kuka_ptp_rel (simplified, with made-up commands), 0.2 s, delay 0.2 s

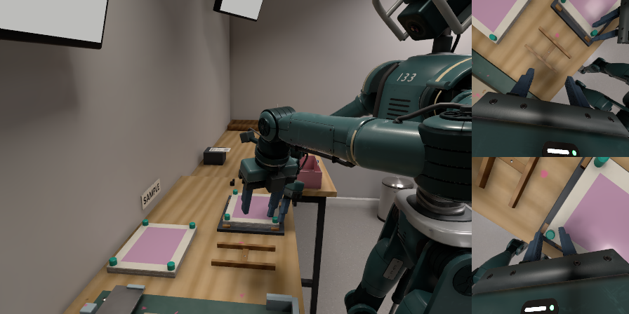R joints 51 26 -77 109 -134 81 32, 404 -14 51, 22 22 -95, 71 -71 0, 32. L joints 84 61 -89 115 -91 68 -8, 442 195 182, 16 -31 -94, -88 -48 1, 62. Torso joints 483. Base. Camera 417 831 482, 12 -95 -28, -99 -12 0

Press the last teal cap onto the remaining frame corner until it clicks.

R: PTP_REL {A1 0.77, A2 0.02, A3 0.63, A4 0.92, A5 0.92, A6 1.23, A7 0.30}
R: GRIP(33.0)
